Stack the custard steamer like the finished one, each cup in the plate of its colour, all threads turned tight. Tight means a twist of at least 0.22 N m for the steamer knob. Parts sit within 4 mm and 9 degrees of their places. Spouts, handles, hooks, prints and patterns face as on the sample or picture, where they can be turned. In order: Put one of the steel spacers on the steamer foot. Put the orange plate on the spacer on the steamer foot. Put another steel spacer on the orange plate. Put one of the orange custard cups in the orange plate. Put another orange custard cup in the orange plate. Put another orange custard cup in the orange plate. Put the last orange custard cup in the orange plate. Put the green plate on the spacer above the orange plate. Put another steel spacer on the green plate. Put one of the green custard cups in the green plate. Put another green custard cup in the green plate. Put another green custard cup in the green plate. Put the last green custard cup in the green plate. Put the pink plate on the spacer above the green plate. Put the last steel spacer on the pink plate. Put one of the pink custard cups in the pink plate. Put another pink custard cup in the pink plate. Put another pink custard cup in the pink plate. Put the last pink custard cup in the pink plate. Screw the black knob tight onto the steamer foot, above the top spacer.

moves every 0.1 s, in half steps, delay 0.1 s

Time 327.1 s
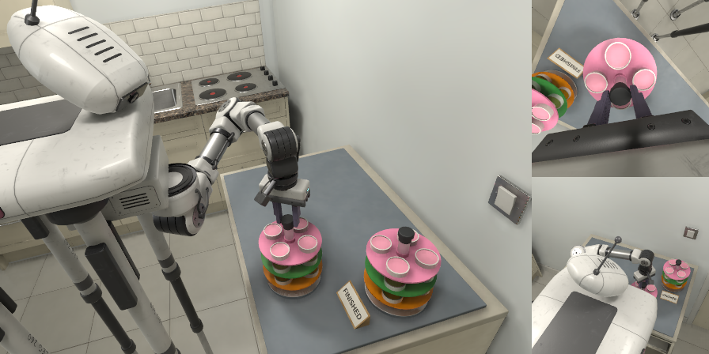C535 R494646405501600501412500548034e460606486

R499500496500606500500e509508499
R499500496500608500500e503500499
R499500496502608501500e504500499
R499500497502608501500e505500497
R499500497501608503500e501494498
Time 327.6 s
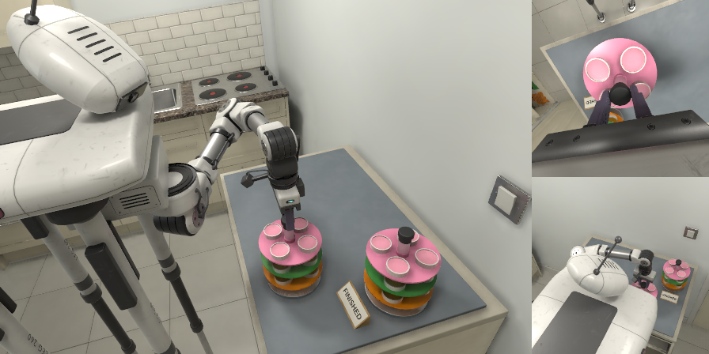C535 R495646404502600501502499600034e460607486

R499500497501608503500e513512498
R499500497502606501500
R499500497500588500500e533546494
R499500497500566500500
R499500497500536500500
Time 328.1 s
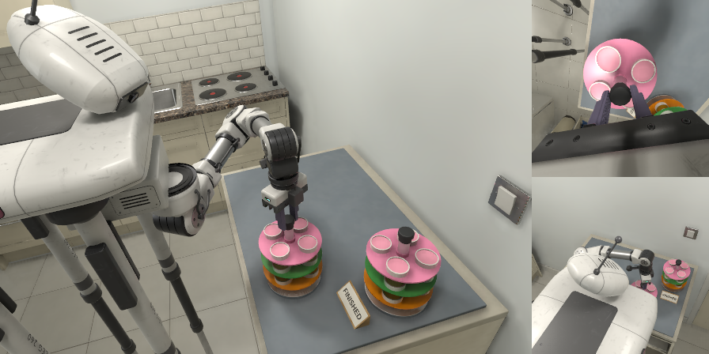C535 R495646404501600501580499560034e466615486

R501500498500512500500
hold
hold
R501500498500500500512
hold
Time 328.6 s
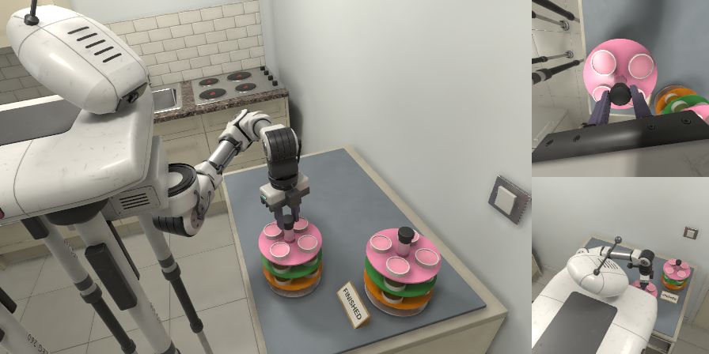C535 R494646404501600501586499552034e467616486

hold
hold
R500500500500486500500
R500500500500462500500
R498500499500434500500e470458507
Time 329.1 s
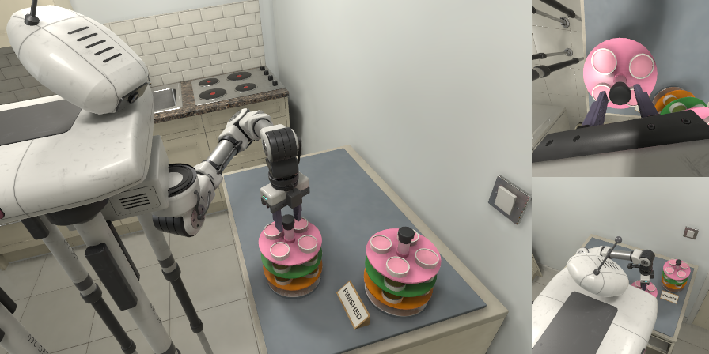C535 R495646404501600501581499558046e467616486

R497500501501410498500
R499500502501398498500
R502500501498396499500e455436496
R502500501498396499500
R500498500498394499500e474466496
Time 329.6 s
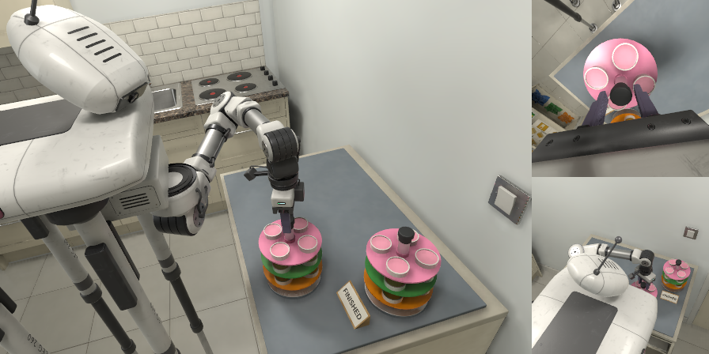C535 R495646404501600501497499600046e455597485

R498500499498394499500e496498501
R500500500498396499500e502506501
R502500501500396500500e498496499
R500500500500394500500e500498500
R500500500500394500500e504506501
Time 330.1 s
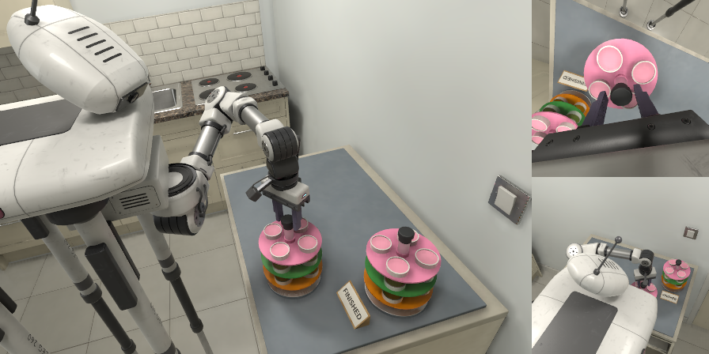C535 R495646404501600501415500552046e454596485

R500500500500396500500e502502501
R500500500498396499500e498500499
R500500500499394497500e497500501
R500500500500394500500e502504501
R500500500500394500500e502502501
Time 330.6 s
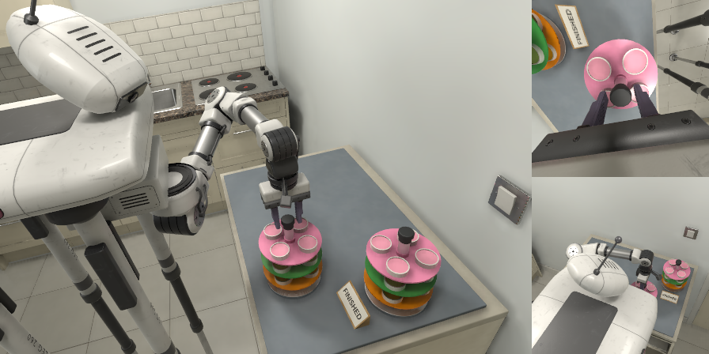C535 R494646404501600501410501457046e454597485

R500500500500394500500e498496499
R500500500500396500500e500498500
R500500500498396499500e502506501
R500500500498394499500e499504502
R500500500500394500500e498496499
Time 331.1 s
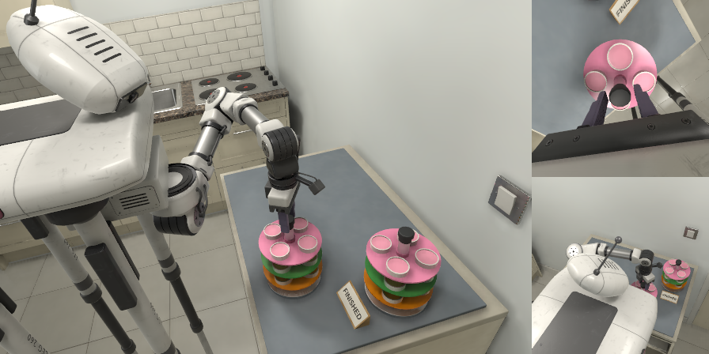C535 R495646404501600500477501403046e454597485

R500500500500394500500e499496497
R500500500500394500500e502504501
R500500500500396500500e502502501
R500500500500406500500e500498500
R500500500500424500500e494492498
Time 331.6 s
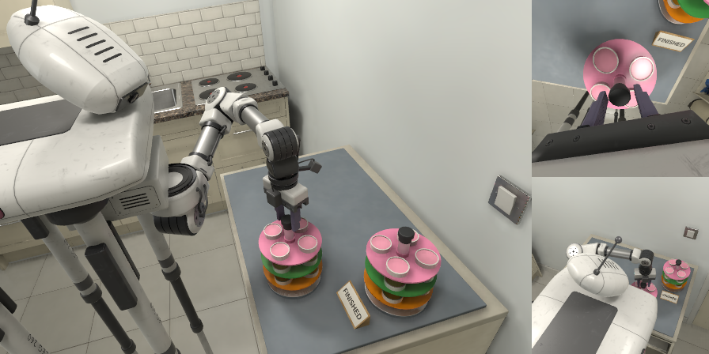C535 R495646404501600501574500433046e454596485

R500500500500450500500e498498499
R500500500500478500500
hold
hold
R500500500500502500478
hold
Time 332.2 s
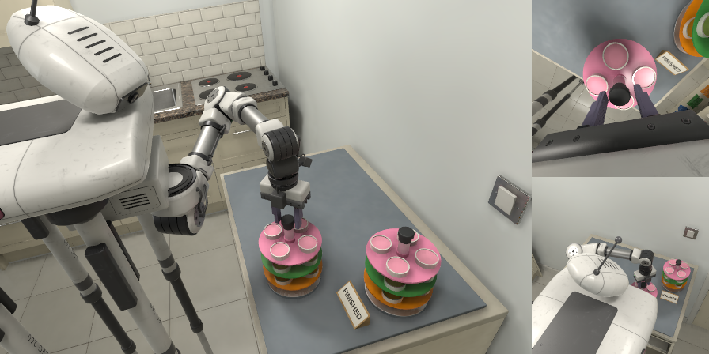C535 R495646404501600501587500451046e453596485

hold
hold
hold
hold
R503500499501514498500
R503500499501538498500
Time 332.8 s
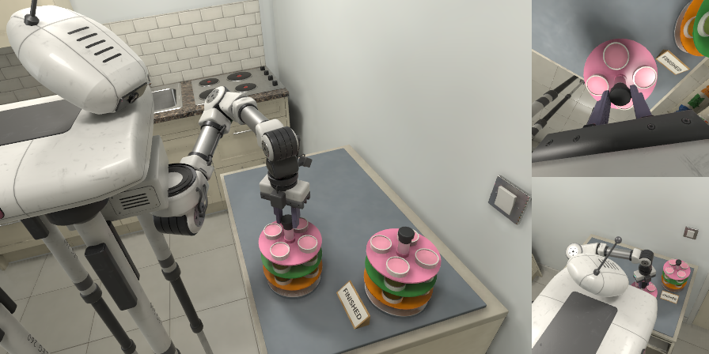C535 R494646404501600501587500450034e454597485

R503500499500566500500e529544507
R501500498500590500500
R503500499500604500500e528540503
R503500499500608500500e513516500
R503500499500608500500e505504497
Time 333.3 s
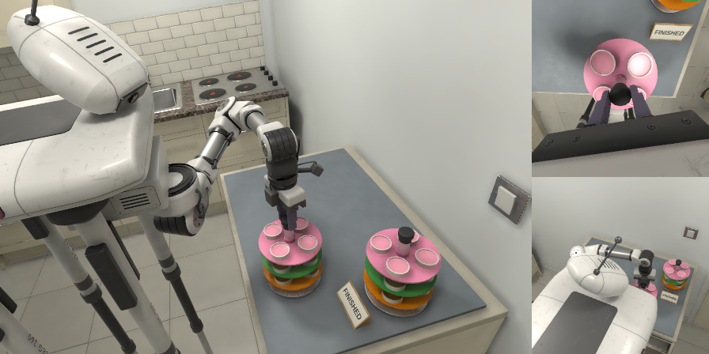C535 R494646404501600501530501405034e460606486

R503500499500606500500e501498496
R503500497500606500500e499492497
R503500497500608500500e501494498
R503500497500608500500e503500499
R501500496500608500500e503500499
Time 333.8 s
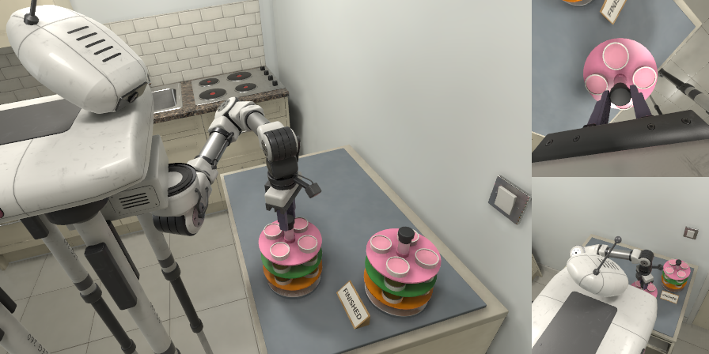C535 R494646405501600501444501417034e460606486

R501500496500608500500e504504499
R501500496500608500500e506506500
R501500496500606500500e503500499
R501500496500606500500e498494499
R501500496500608500500e500498500
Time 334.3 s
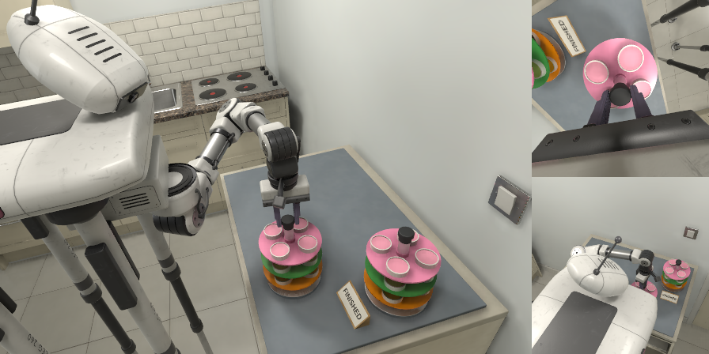C535 R494646405501600501401501512034e460606486

R501500496500608500500e502502501
R501500496499608502500e500498500
R501500496499608502500e498494499
R499500496500608500500e506508500
R499500496502608501500e508506501
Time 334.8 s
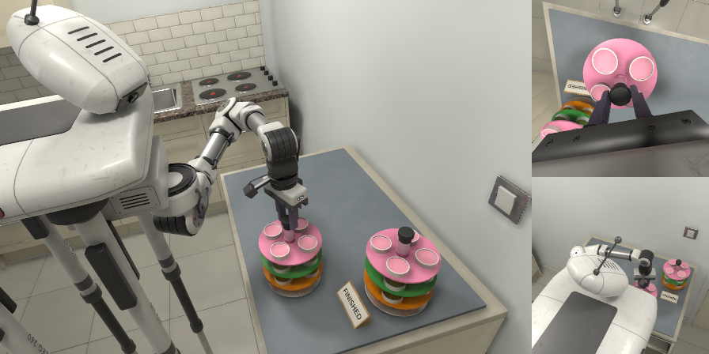C535 R495646405501600501456500590034e460607486

R499500497502608501500e503498499
R499500497502606501500e501494498
R501500498502606501500e505500497
R501500498502608501500
R499500497502598501500e532544498
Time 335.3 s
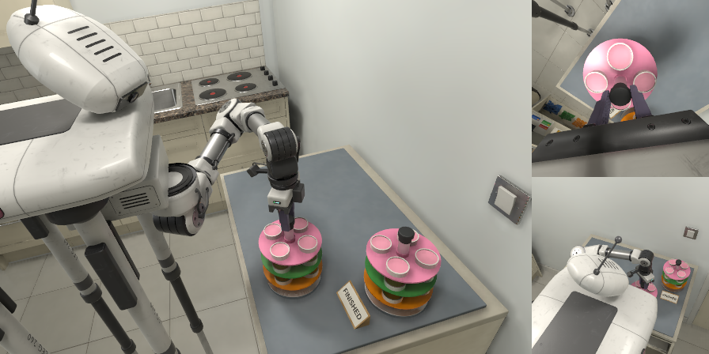C535 R495646404501600501543499590034e460607486

R501500498500578500500
R501500498500550500500
R501500498500524500500
hold
hold
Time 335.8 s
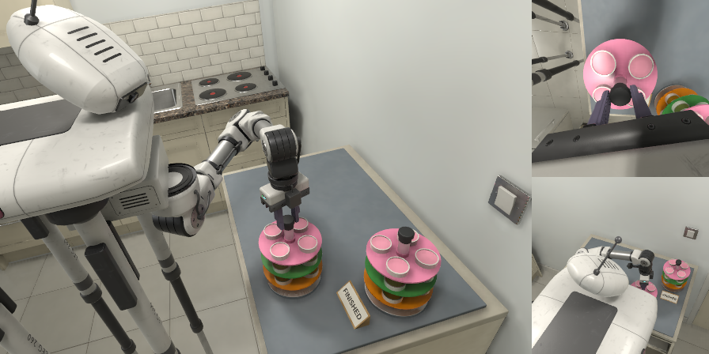C535 R494646404501600501587499550034e467616486

R501500498500500500512
hold
hold
hold
hold
hold
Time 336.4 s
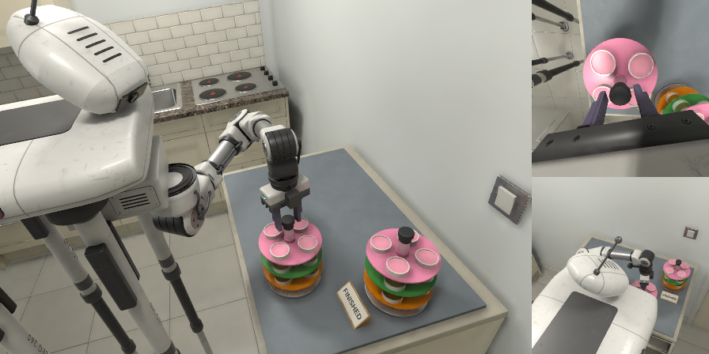C535 R495646404501600501587499550046e467616486

R500500500500496500500
R500500500500474500500
R500500500500446500500
R500500500500420500500e465446503
R500500500498404499500
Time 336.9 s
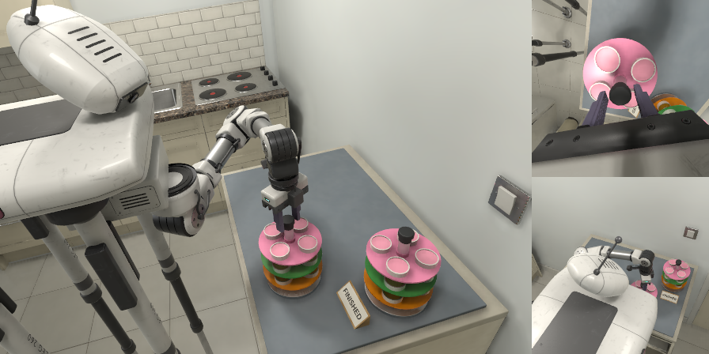C535 R495646404501600501562499578046e463609486

R499498502499396497500
R499498502500396500500e456432492
R500500500500396500500e471452493
R500500500498394499500e487482496
R500500500498394499500e496498501
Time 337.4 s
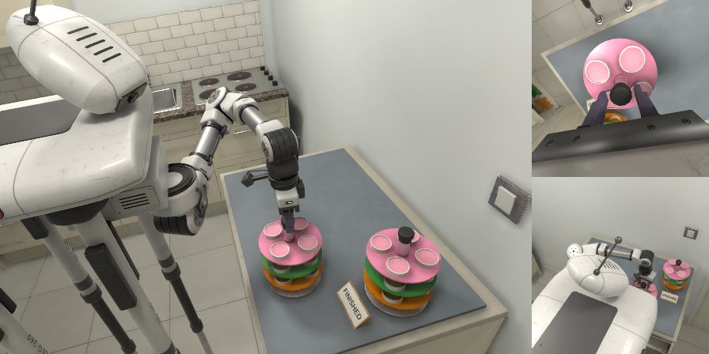C535 R494646404501600501469499595046e454596485

R500500500500396500500e502502501
R500500500500396500500e504504501
R500500500498394499500e498500499
R500500500498394499500e498500499
R500500500500396500500e502504501
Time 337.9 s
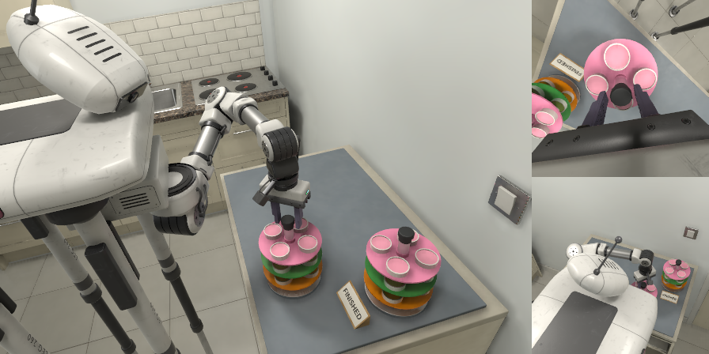C535 R495646404501600501406501535046e454596485

R500500500500396500500e504504501
R500500500500394500500e500498500
R500500500500394500500e498496499
R500500500501394498500e499502502
R500500500501394498500e496494499
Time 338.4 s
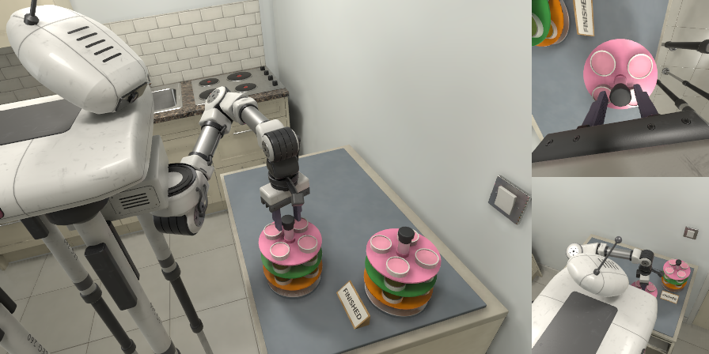C535 R495646404501600501426502433046e454596485

R500500500498396499500e492490498
R500500500498396499500e498498499
R500500500500394500500e502502501
R500500500500394500500e501498498
R500500500500394500500e498496499
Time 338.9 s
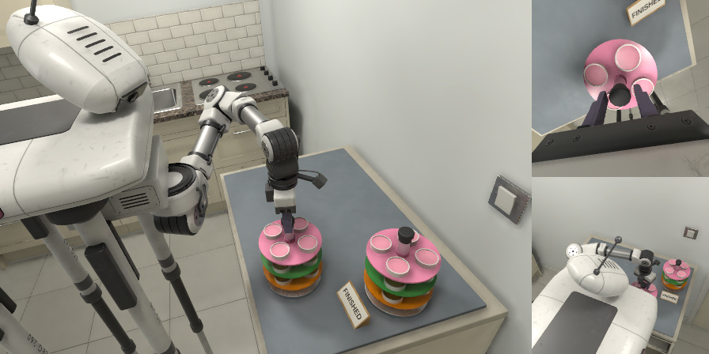C535 R495646404501600501506501400046e453596485

R500500500500394500500e502502501
R500500500500398500500e504506501
R500500500500416500500e500502500
R500500500500438500500e502502501
R500500500501464498500
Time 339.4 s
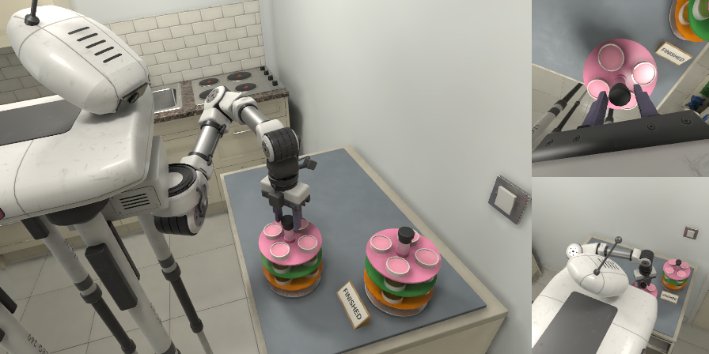C535 R494646404501600501581500441046e453596485

Re502502501
hold
R500500500499502502478
hold
R500500500500500500500
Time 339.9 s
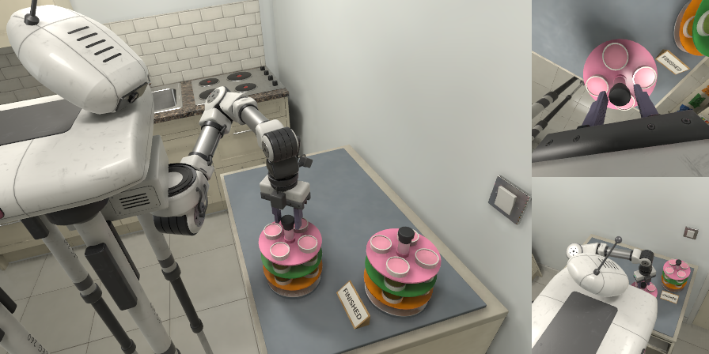C535 R495646404501600501587500450046e454596485

hold
hold
hold
R501500498498504499500
R501500498500526500500
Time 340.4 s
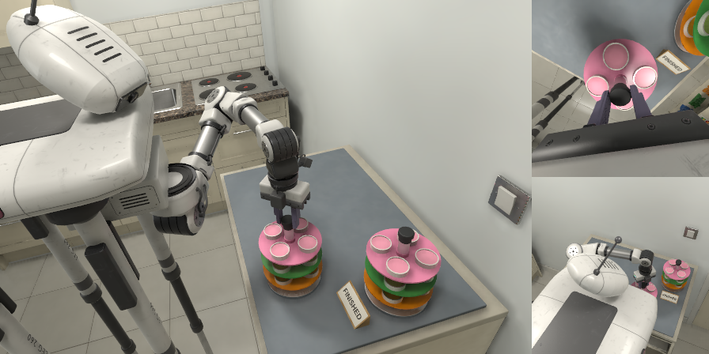C535 R494646404501600501586500450034e454596485

R501500498500554500500
R501500498500580500500
R501500498500598500500
R501500498500604500500e522536503
R501500498500606500500e504506499
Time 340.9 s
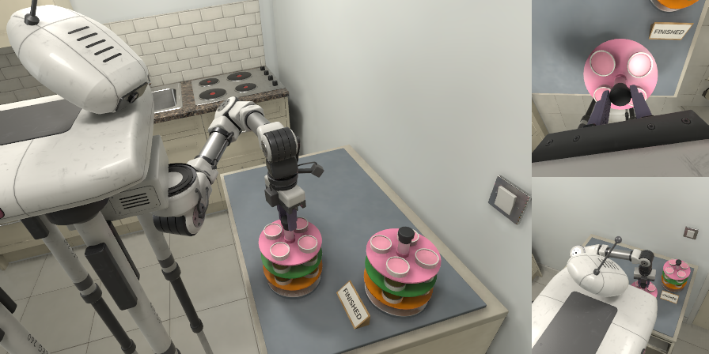C535 R494646404501600501538501407034e460605486

R501500498500606500500e497492497
R501500498500606500500e501498498
R501500498502606501500e503498499
R501500498502608501500e501494498
R501500496500608500500e505502497
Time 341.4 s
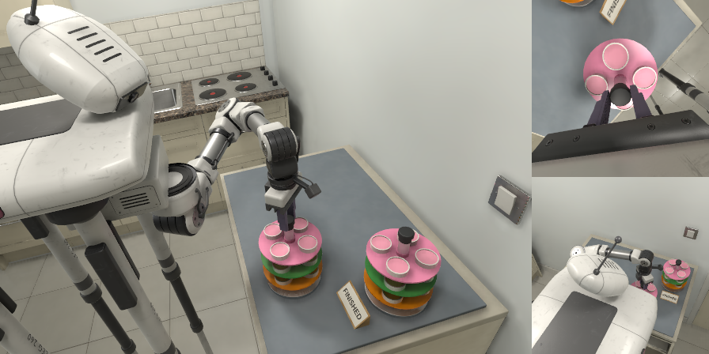C535 R494646405501600501435501424034e460606486

R501500496500606500500e506506500
R501500496500606500500e501496498
R501500496500606500500e498494499
R501500496500606500500e499500502
R501500496500608500500e502502501
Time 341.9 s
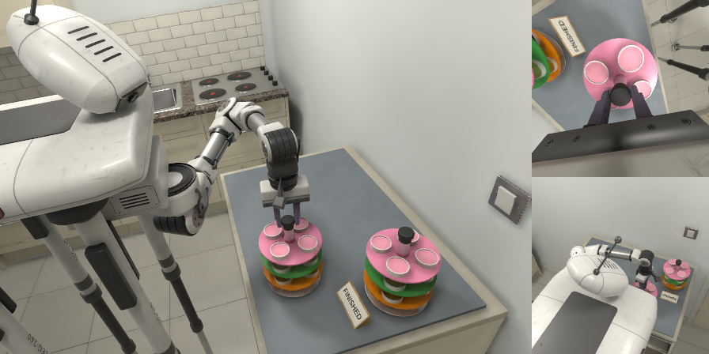C535 R494646405501600501400501502034e460606486

R501500496500608500500e498496499
R501500496500606500500e504504499
R501500496499606502500e506508502
R501500498501606503500e503498499
R501500498502606501500e499492497
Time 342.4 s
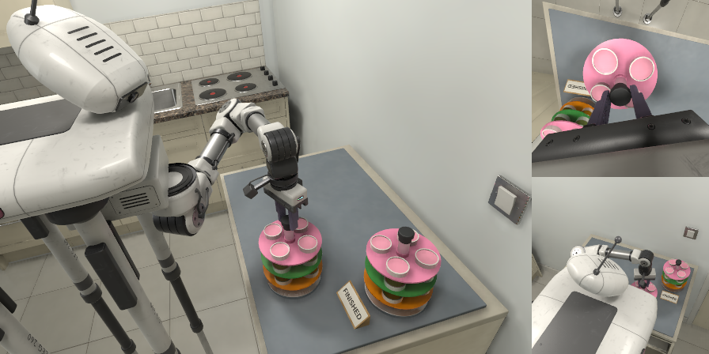C535 R494646404501600501447500585034e460607486

R501500498502608501500e503496499
R501500498502608501500e503496499
R501500498502604501500e499490497
R501500498502588501500e505500497
R501500498500566500500
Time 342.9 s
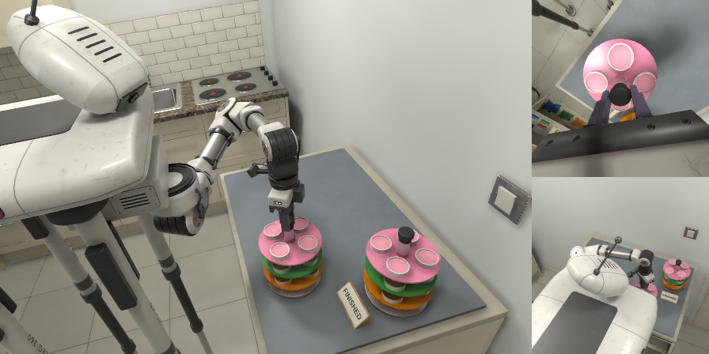C535 R494646404501600501539499592035e460606486

R501500498500538500500
R499500497500516500500
hold
hold
R499500497500502500531
hold
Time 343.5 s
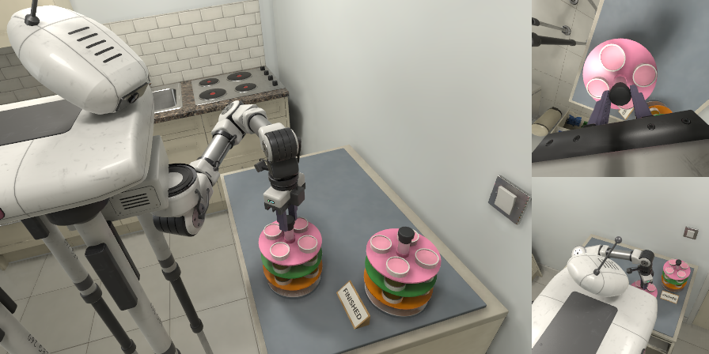C535 R495646404501600501559499581034e462609486

hold
R500500500
hold
hold
R500494500
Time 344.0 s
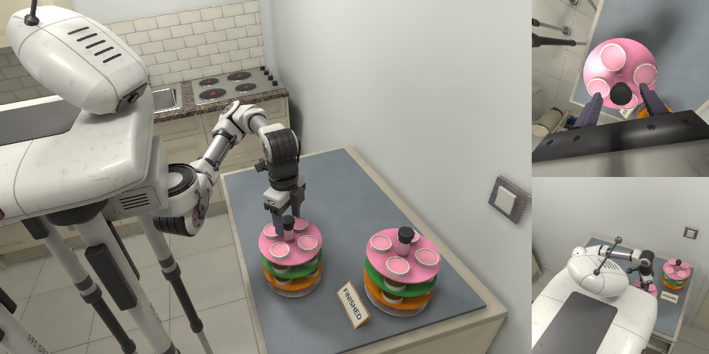C535 R495646404501600501559499580065e462609486

R500482500
R500468500
R500452500e496472494
R502444501
R500442500
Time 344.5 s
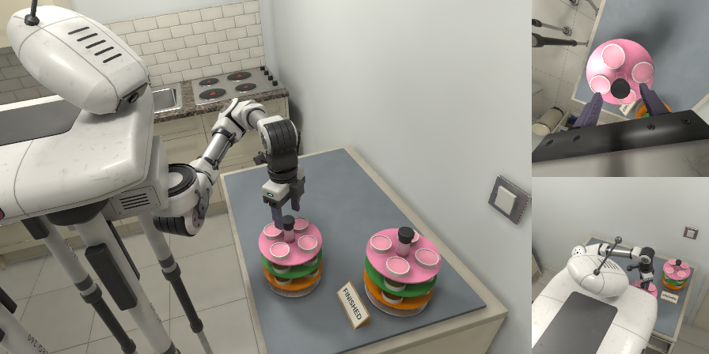C535 R495640404501600501559499580065e462605485

R500448500
R500458500
R500474500
R500490500
hold
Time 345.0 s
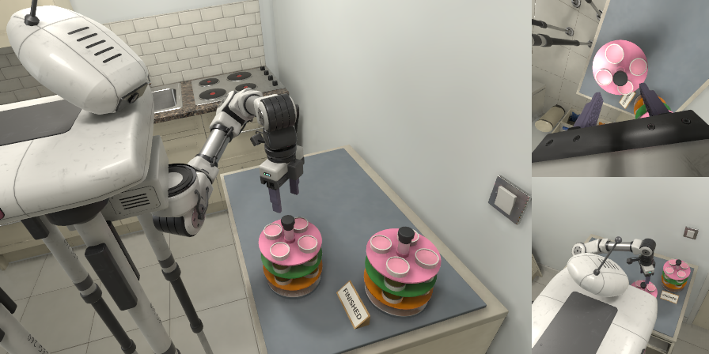C535 R494627404501600501560499580065e462600483

hold
hold
hold
hold
hold
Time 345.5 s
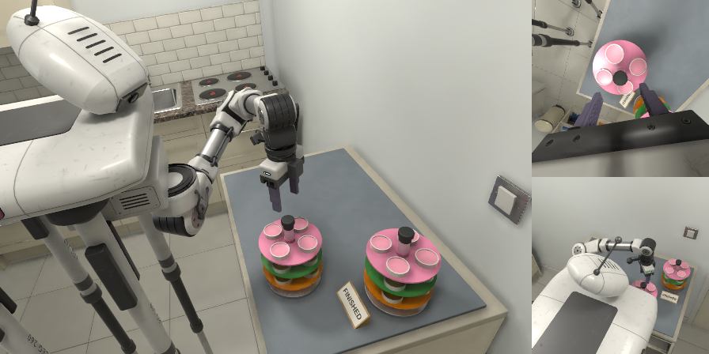C535 R494627404501600501560499580065e462600483

hold
hold
hold
hold
hold
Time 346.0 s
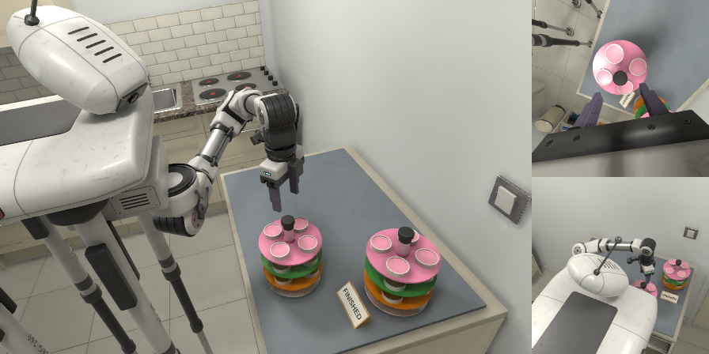C535 R494627404501600501560499580065e462600483

done
